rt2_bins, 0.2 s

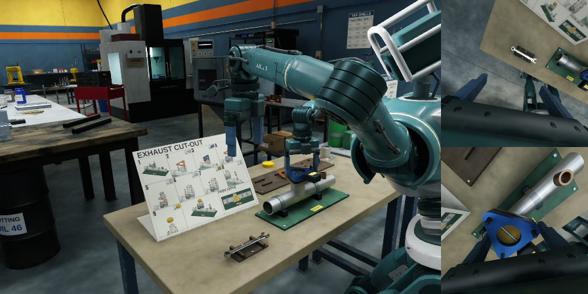R 372 -31 132, -1 0 -100, -70 -71 1, 95. L 352 371 335, 0 0 -100, 0 -100 0, 110. Base. Camera -59 1002 554, 59 -76 -28, -80 -60 -4

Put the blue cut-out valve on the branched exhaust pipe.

0 128 128 124 128 128 128 43 128 128 128 128 128 128 0 128 128 128
